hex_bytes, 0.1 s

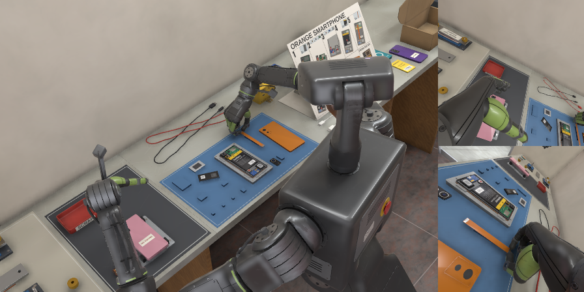R -16 1145 1367, 0 100 -1, -73 0 -68, 1, tips 18 34 107, 19 56 109, 7 44 70, -10 40 63, -21 39 57. L -323 920 918, 47 56 68, 88 -38 -29, 96, tips 15 12 123, 21 -106 124, 4 -106 125, -13 -107 122, -28 -104 102. Base. Camera 1148, -5 66 75, 100 8 0

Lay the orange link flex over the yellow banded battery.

8007FE7DA800800800FF98008008008008008008008017EC8017FF7EE800800800800800800800800800000800800800800800800800800800800800800800800800800800800
